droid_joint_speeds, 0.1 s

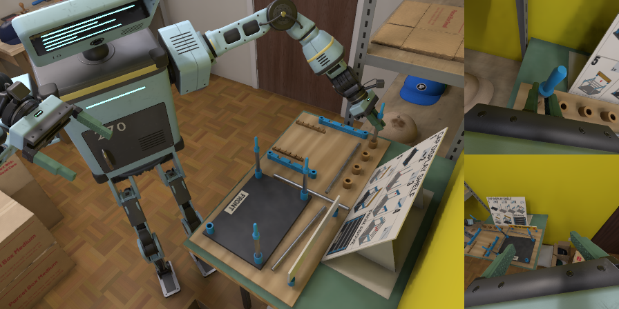R joints 105 38 -43 118 -99 87 31, 447 -100 509, 61 56 -57, 70 -71 5, 110. L joints -16 111 -31 76 -118 -7 69, 401 785 114, 64 32 -70, 45 -90 0, 13. Torso joints 495. Base. Camera 1010 -37 937, -66 27 -70, 47 88 -10

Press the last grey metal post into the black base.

[0.02, -0.02, -0.01, 0.01, -0.01, 0.01, 0.02, 0.00, 1.27, 0.16, -0.81, 0.73, 0.16, 0.37, -0.41, 1.00, 0.000, 0.000, 0.000, 0.00]
